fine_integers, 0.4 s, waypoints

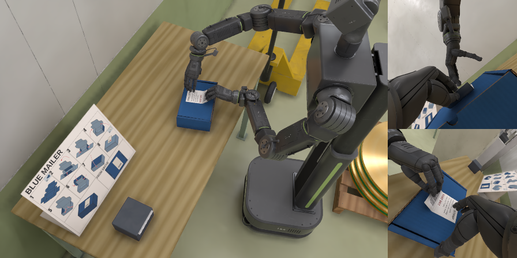R 566 -161 119, -3 -14 -99, 18 97 -14, 81, tips 12 -12 102, 18 90 104, 4 91 104, -11 92 101, -24 90 85. L 500 -107 102, 78 -4 -62, -62 3 -78, 0, tips 13 -33 104, 18 -42 104, 4 -42 105, -11 -40 102, -23 -39 92. Base. Camera 410 896 1328, 8 -55 -83, -99 -16 1
56583,-16136,11866,-2781,-31060,2238,8060,1226,-1223,10217,1773,8991,10391,386,9114,10445,-1101,9242,10112,-2370,8950,8470,50021,-10747,10214,-16460,17372,-8338,0,1331,-3292,10405,1848,-4186,10438,393,-4156,10538,-1070,-3992,10185,-2344,-3950,9220,0,0,0

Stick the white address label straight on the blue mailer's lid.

56556,-15798,11872,-2781,-31067,2201,8060,1231,-1231,10215,1789,9108,10268,389,9129,10443,-1097,9255,10108,-2375,8962,8479,50016,-10709,10195,-16474,17356,-8339,0,1380,-4396,10002,1735,-3544,10150,400,-3864,10399,-970,-3492,9885,-2347,-3933,9215,-2,5,-3
